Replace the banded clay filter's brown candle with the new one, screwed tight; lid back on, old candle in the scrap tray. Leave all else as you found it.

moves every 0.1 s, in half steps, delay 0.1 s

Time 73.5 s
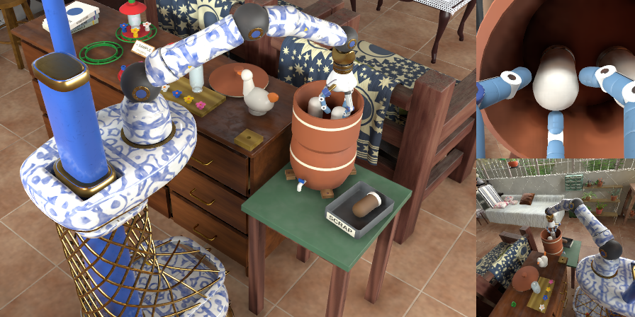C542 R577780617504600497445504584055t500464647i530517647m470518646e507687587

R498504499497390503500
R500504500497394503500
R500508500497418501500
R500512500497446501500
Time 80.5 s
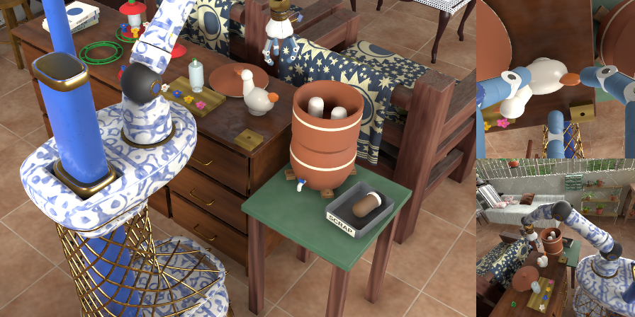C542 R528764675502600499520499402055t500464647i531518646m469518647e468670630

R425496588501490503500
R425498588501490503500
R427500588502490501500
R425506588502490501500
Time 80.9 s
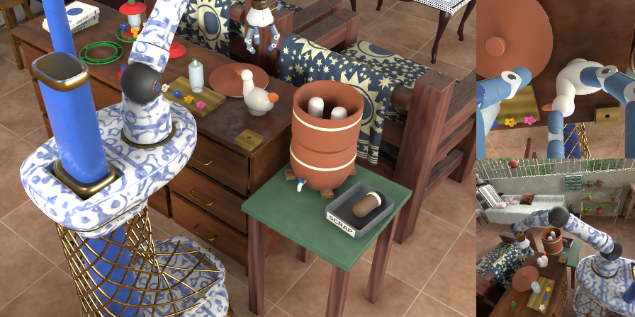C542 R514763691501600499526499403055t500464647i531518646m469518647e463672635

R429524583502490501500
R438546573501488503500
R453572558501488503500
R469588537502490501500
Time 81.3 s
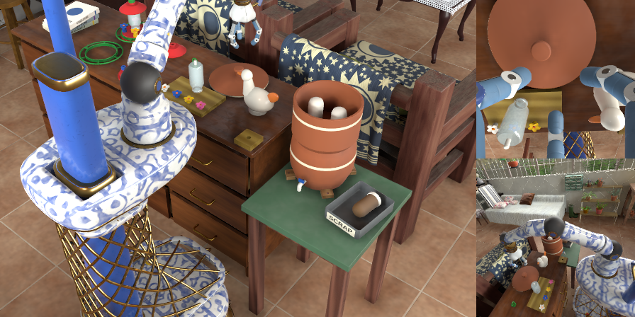C542 R499772709500600499534499406055t500464647i531518646m469518647e458683645

R484588517502492501500
R495574507502494501500
R502554501502496501500
R501534498
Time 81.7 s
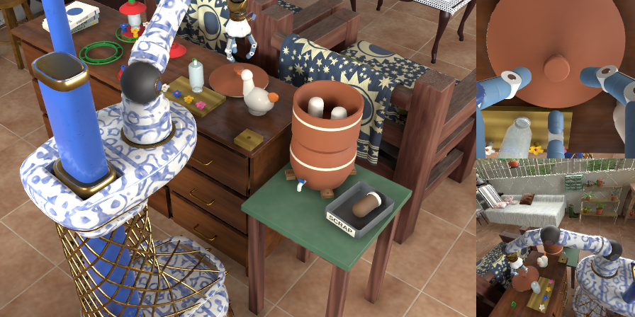C542 R497788712500600500539500408055t500464647i531518646m469518647e459691649

R499516497500498500500
R500504500
hold
hold
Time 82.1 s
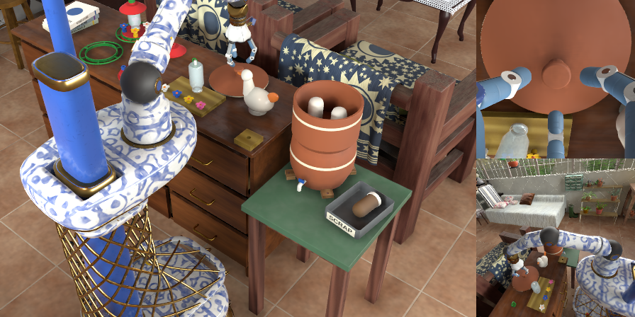C542 R497790711500600500540500408055t500464647i531518646m469518647e459692650

hold
R500500500
R500504500t500501500i499500500m501499500
R501512498t500508498i491495498m510494497
R501522498t500503500i498499500m502499500
R500532496t500506498i494496498m507496498
R499540497t500499501i502501501m497502501
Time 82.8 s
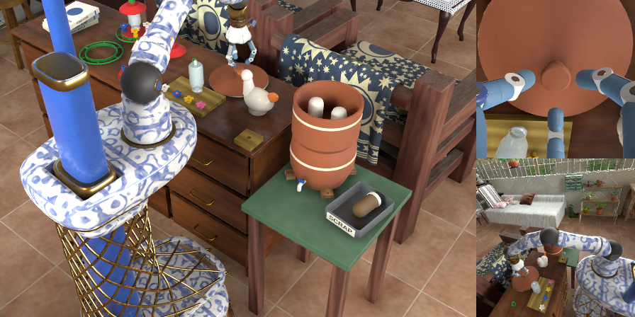C542 R497793711500600500540500408045t500469646i527515646m474515646e459695651

R501542498
R500538500
R500528500t500499500
R500516500
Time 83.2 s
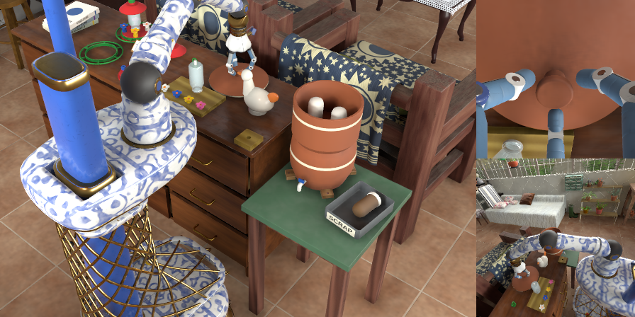C542 R497802711500600500540500408048t500468647i528516646m472516646e460699652

hold
hold
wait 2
Rt500503500i498499500m502499500
Rt500505500i496498500m504498500
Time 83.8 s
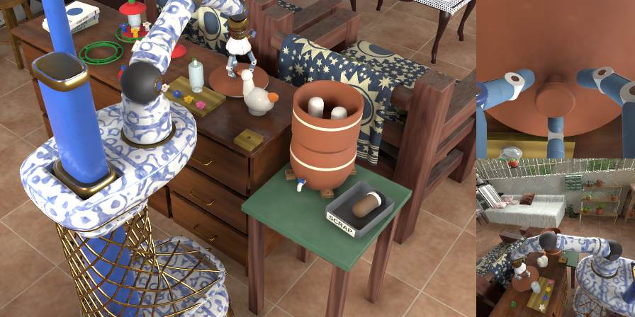C542 R497803711500600500540500408048t500468647i528516647m472516646e460700652

Rt500505500
Rt500505500i496498500m504498500
Rt500505500i496498500m504498500
Rt500505500i496498500m504498500
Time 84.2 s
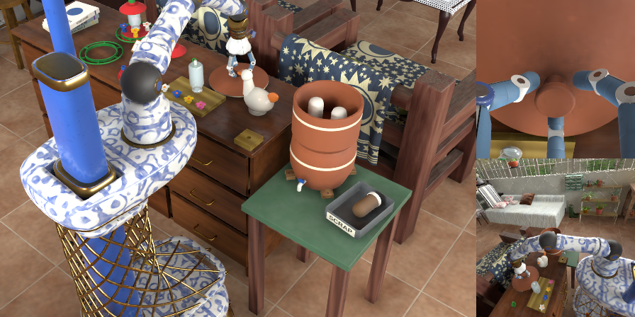C542 R497803711500600500540500408036t500475647i523513647m477514646e460700652

Rt500505500i496497500m504498500
Rt500505500i496497500m504498500
Rt500500499i496497500m504497500
R501500498t500499500i496498500m504497500
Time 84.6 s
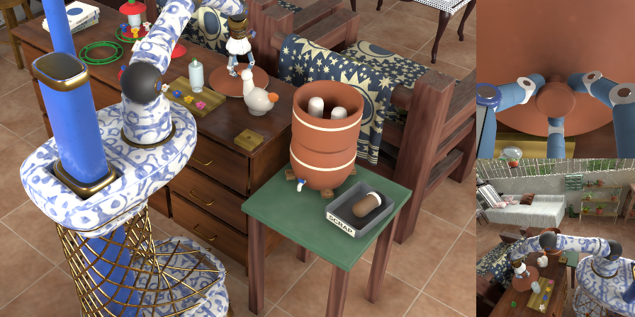C542 R497803711500600500540500408027t500479647i519511647m481511646e460700652

Ri495498500m504497500
Ri495498500m504498500
Rt500507497i493496496m507496496
Rt500519491i478488486m522488486
Rt500529483i467481472m533481473
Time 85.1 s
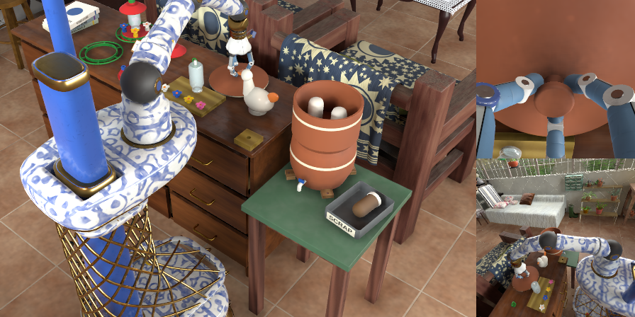C542 R497803711500600500540500408023t500478647i516509647m484509647e460700652

Rt500530481i465479469m536480469
R500496500t500529482m535480470
R500486500
R500472500503498499500
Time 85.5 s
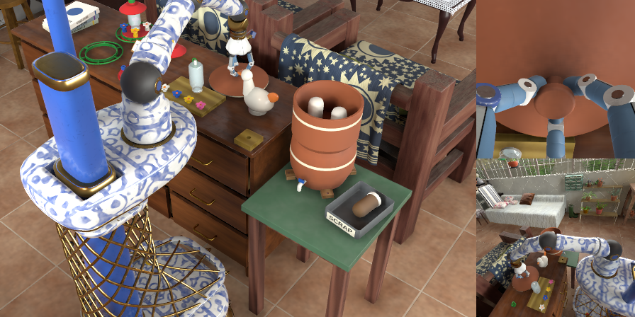C542 R497803711500600499539499408019t500481645i514509646m485509645e460700652

R500450500503494499500
R500428500502488501500
R499402502502480501500
R499388502502472501500
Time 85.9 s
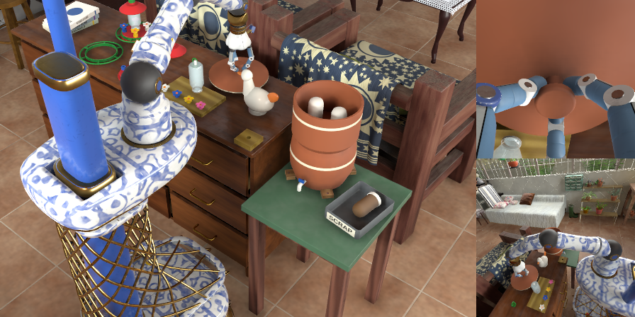C542 R497794711500600500545500411019t500482645i514509646m485509645e459692649

R497380501500466500500
R500380500500464500500
R505382493500464500500
R514390482500466500500
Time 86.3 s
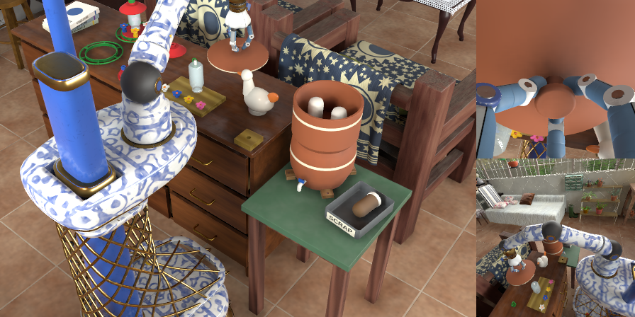C542 R497771711500600501565500424019t500482645i514509646m485509645e458681644

R536420457500466500500
R555454432500466500500
R567480416497466501500e538464451
R568488412499466502500
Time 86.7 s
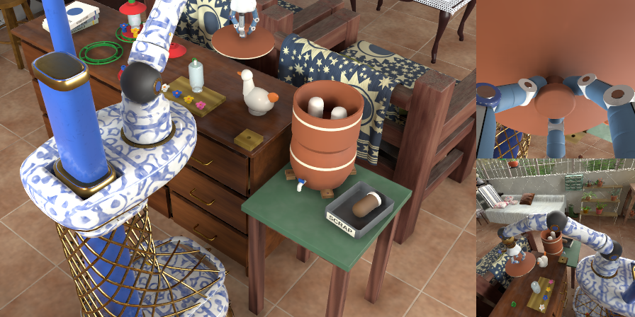C542 R504759704500600501580500440019t500482645i514508646m486509645e461674638

R570494413500464500500
R570494413500464500500
R568492414500466500500
R568492414500466500500
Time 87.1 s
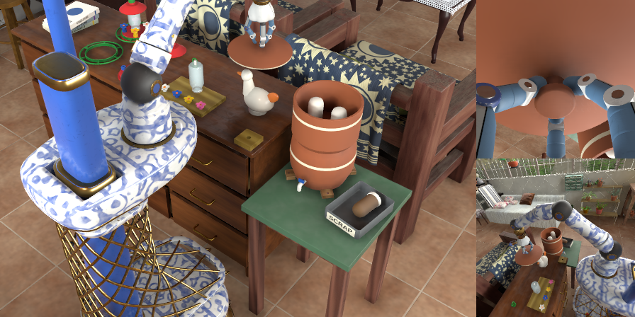C542 R520758684500600500594500465019t500482645i514508646m486509645e471668625

R568492412500464500500
R570492413498464499500
R569492415498466499500
R569490414500466500500
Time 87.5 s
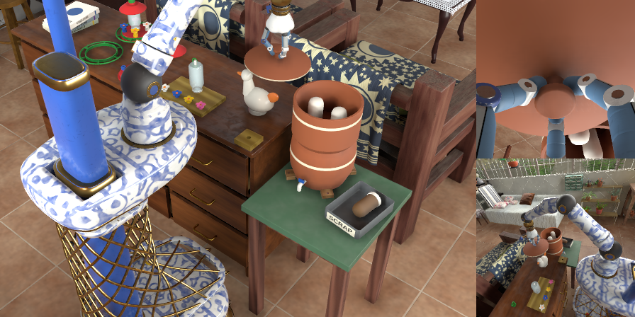C542 R535759666500600500599500490019t500482645i514508646m486509645e478666617

R568490414500466500500
R568492412500466500500
R568492414500464500500
R568492414500464500500
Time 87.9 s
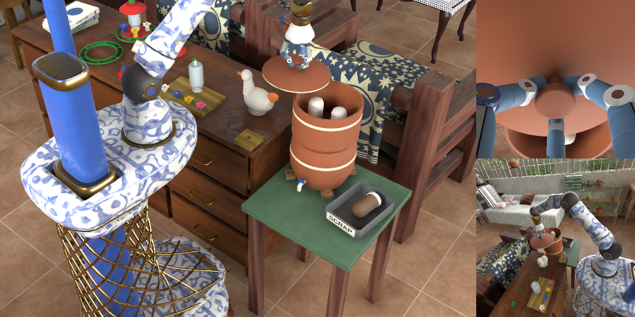C542 R548758650500600500599500511019t500482645i514508646m486509645e484667610

R567492416499466497500t500527484i465479469m534479470
R563492420499468497500
R553494432500472500500
R543494445500478500500
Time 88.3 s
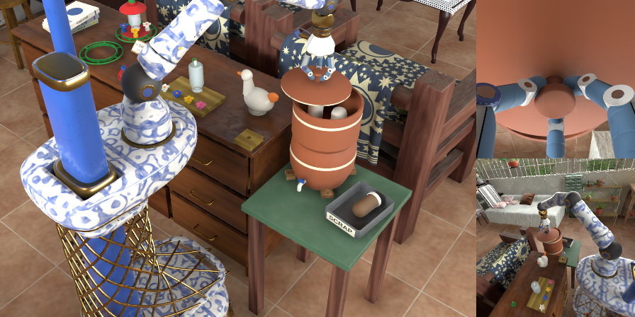C542 R563758631500600500593500538019t500481645i514508646m485509645e493672600

R530498461500484500500
R517496475500490500500
R507496490
R502492496499498497500
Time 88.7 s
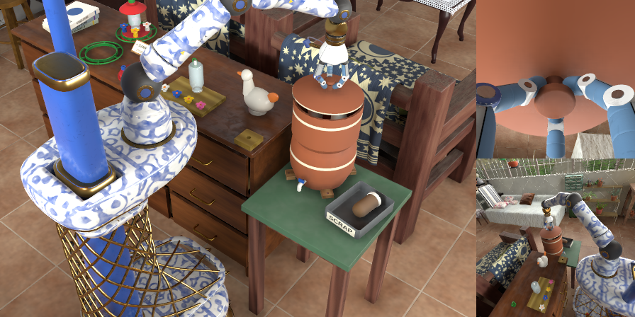C542 R569760624499600500588501547019t500481645i514508646m485509645e496674597

hold
hold
hold
hold
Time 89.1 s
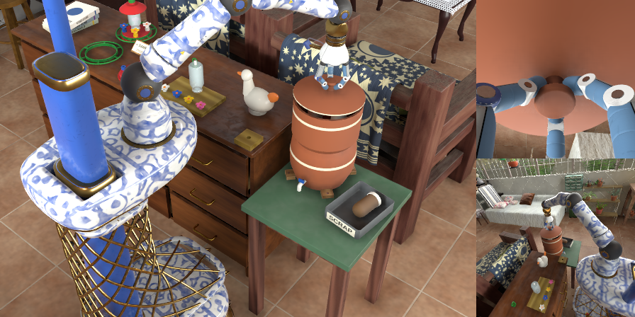C542 R570760624500600500588500548019t500481645i514508646m485509645e496674598

hold
R496490498
hold
hold
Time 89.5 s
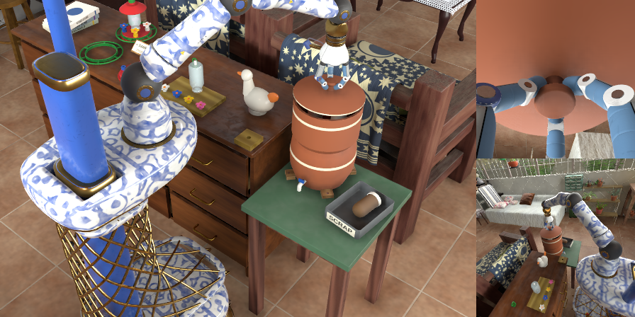C542 R569760624500600500588500548019t500481645i514508646m485509645e496674597

hold
R498500499503500497500
R497508501508500492500
R498512499
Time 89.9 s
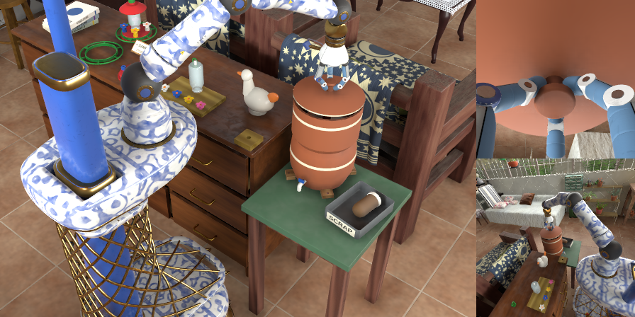C542 R569761624502600502588498548019t500481645i514508646m485509645e496673597

R498510499
R498508499
R497506501
hold
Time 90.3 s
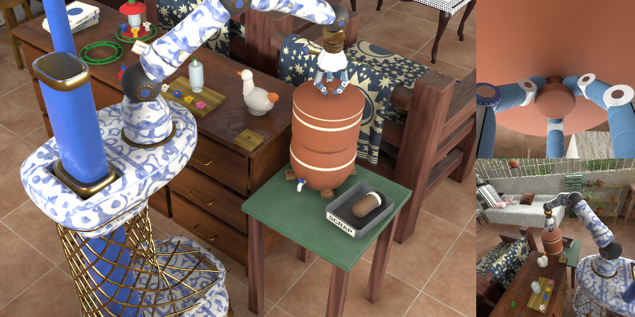C542 R569764624504600503588495548019t500481645i514508646m485509645e496673597

R498500499
R498500499
hold
R498506499t500521489i472483479m528483479
R498502499500502500500t500507497i489494495m511493495
R498500499t500499500i500500501m500500501
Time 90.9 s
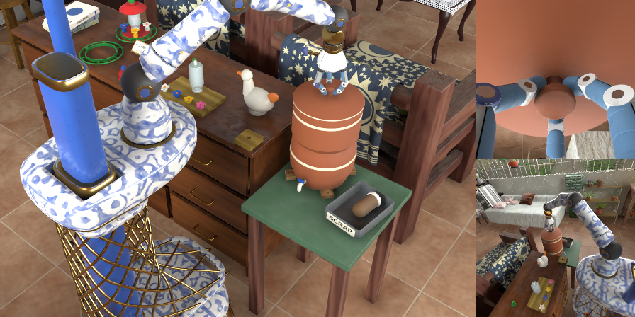C542 R569764624504600503588495547020t500481645i515509646m485509646e496673597

R500500500500502500500t500499500i501500500m499500500
R500500500502502501500t500499499i501501499m499501499
R500500500502504501500t500498500i501501499m498501499
R500500500500504500500t500494500i506504499m494503499
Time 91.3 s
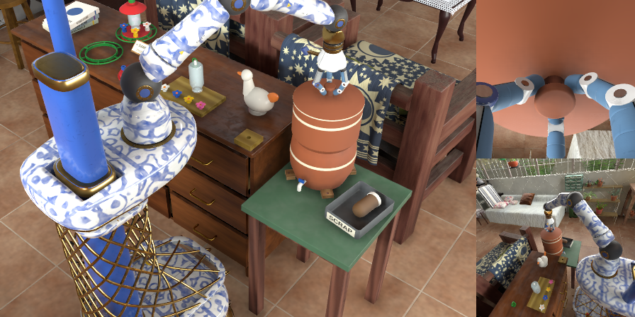C542 R569764624504600504589495545025t500478645i517510646m483510646e495673596

Rt500487501i512507500m488506500
R498498499500502500500t500489501m489506501
R498498499500504500500t500494501
R500496500
